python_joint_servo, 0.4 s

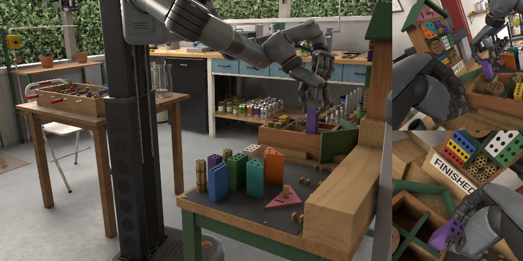R joints 58 46 -84 104 25 -71 99, 592 -75 159, 3 1 -100, 98 -19 3, 26, tips 17 25 124, 25 68 125, 6 67 125, -13 41 62. L joints 18 33 0 89 93 -78 -44, 570 203 211, -7 -53 -85, -52 74 -42, 10, tips 17 -34 123, 25 -60 124, 6 -60 125, -14 -60 121. Torso joints 785. Base. Camera 702 -1224 441, -38 88 -29, 92 39 -3
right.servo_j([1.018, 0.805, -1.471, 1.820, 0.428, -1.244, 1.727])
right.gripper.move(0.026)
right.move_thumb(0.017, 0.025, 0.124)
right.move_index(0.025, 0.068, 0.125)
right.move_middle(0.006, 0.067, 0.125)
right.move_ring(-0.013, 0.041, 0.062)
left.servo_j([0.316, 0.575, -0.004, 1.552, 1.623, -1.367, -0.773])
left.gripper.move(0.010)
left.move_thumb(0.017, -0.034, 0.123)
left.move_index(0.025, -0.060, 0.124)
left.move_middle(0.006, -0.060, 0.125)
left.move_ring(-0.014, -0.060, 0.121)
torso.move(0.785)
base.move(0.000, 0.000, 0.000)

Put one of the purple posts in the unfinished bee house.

right.servo_j([0.965, 0.752, -1.518, 1.719, 0.349, -1.171, 1.759])
right.gripper.move(0.011)
right.move_thumb(0.017, 0.029, 0.123)
right.move_index(0.025, 0.067, 0.125)
right.move_middle(0.006, 0.065, 0.124)
left.servo_j([0.317, 0.575, -0.004, 1.546, 1.624, -1.367, -0.778])
left.move_thumb(0.016, -0.034, 0.124)
left.move_index(0.024, -0.060, 0.125)
torso.move(0.786)
